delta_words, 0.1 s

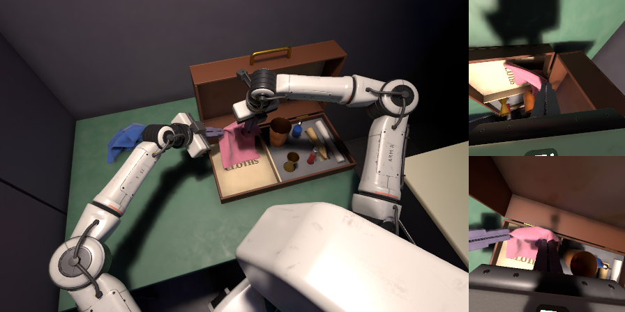R 47 645 523, -8 96 28, 92 -4 40, 3. L -56 643 491, 51 66 55, -53 -26 81, 3. Base. Camera 1584, 0 85 53, 100 1 0

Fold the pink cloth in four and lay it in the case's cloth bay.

R left 1 up 29 away 10 tipaway 3 cw 1 tipright 2 close 2 L left 6 up 31 away 9 tipaway 5 ccw 2 close 3 B500500500
